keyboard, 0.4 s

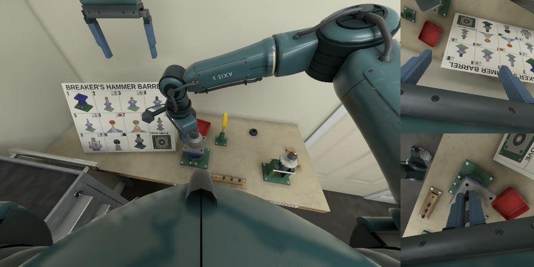R -57 374 292, 1 100 1, -57 0 82, 8. L -182 137 393, 0 100 0, -100 0 0, 110. Base. Head 0 50. Camera 544, 0 77 64, 100 0 0

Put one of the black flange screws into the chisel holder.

R> f12 x8
